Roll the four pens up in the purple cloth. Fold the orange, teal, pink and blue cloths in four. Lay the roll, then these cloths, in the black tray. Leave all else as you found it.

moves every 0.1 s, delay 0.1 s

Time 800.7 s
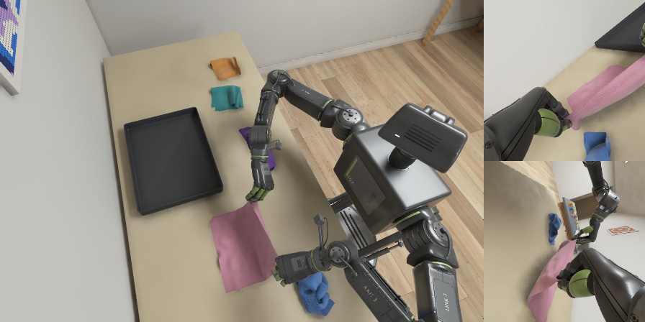C559 R508736355458579456553483417000t513540625i522549625m504547626r487547622l473549610e533708468 L529735298483598502596517520000t515461625i520450625m503453625r487453622l472451609e606686239

R480497495502505491500 L476498492501500490500
R478497494502505491500e489497486 L477498492502501490500
R478497494501504491500e490496487 L477499492503501490500
R478499494500504490500e490501485 L477500492503500490500
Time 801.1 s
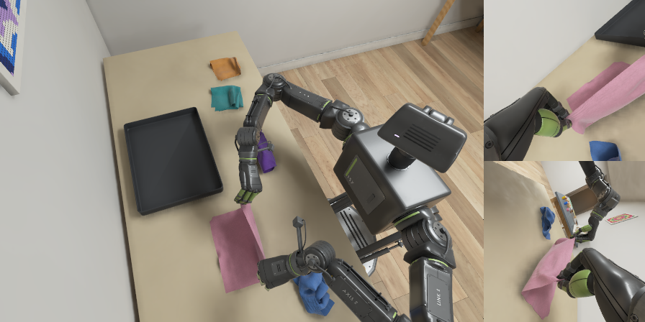C559 R500735352466585460545478414000t513540625i522549625m504547626r487547622l473549610e529708463 L518735295498600504598501521000t515461625i520450625m503453625r487453622l472451609e599683242

R477501494500505490500e490505484 L477502492503500491500
R476504494499505489500e491506485 L477505492502500490500
R477506495498505488500e492506486 L478508492502501490500
R477507495498505488500 L478509493503501490500
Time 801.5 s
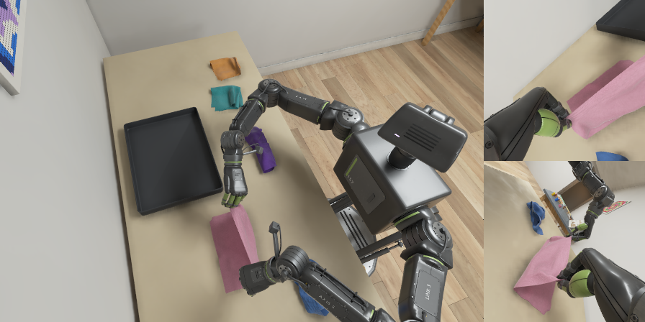C559 R490737349477589460536470412000t513540625i522549625m504547626r487547622l473549610e525709456 L508737292513599507597486521000t515461625i520450626m503453625r487453622l472451609e590683247

R479510495498505488500 L479512493503500490500
R480512496497505488500 L481514493503500490500
R482515496496505489500 L483517494503500490500
R484517497496504489500 L484518495502501491500
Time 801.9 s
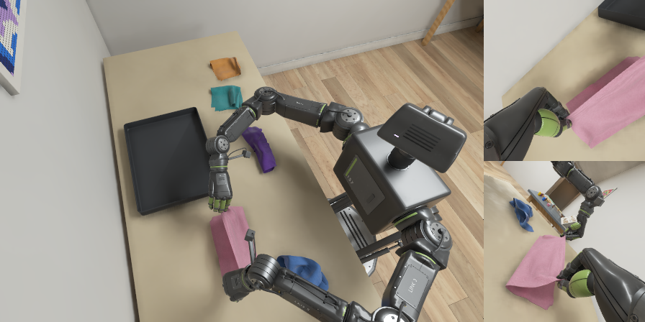C559 R481742347490590457523460411000t513540625i522549625m504547626r487547622l473549610e522713450 L499742289528596511593471520000t515461625i520450626m503453625r487453622l472451609e580686253

R485518498496504490500 L486520496502501492500
R487518498497504491500 L489521496502500492500
R492516499498503493500 L493518497502500494500e485511514
R495511499498502495500 L496513498502500496500e491507510
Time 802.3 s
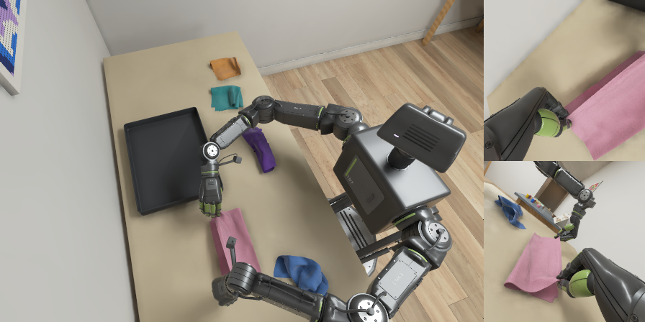C559 R475750345501588453512453412000t513540625i522549625m504547626r487547622l473549610e520720445 L494750287540591513589459519000t515461625i520449626m503453625r487453622l472451609e571692261

R498505500 L499506499
hold
hold
L502500500500501500500
L501501500
